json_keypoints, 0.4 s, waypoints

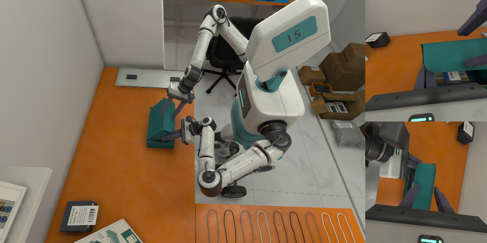R 493 14 939, 42 26 -87, 90 1 44, 54. L 513 103 847, 85 2 -53, 5 -100 3, 2. Base. Camera 461 603 1793, -4 -54 -84, -100 -1 5
{"right": {"points": [442.9, -17.9, 1042.8, 460.1, 13.2, 922.4, 526.4, 14.0, 954.6]}, "left": {"points": [411.3, 100.3, 910.7, 513.3, 92.0, 847.0, 512.2, 114.1, 846.2]}, "base": [0.0, 0.0, 0.000]}

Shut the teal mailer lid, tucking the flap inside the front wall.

{"right": {"points": [443.2, -18.6, 1039.9, 460.4, 12.5, 919.5, 527.0, 13.2, 952.0]}, "left": {"points": [411.7, 99.9, 912.1, 513.7, 84.5, 848.0, 511.9, 121.6, 847.0]}, "base": [0.0, -0.1, -0.001]}
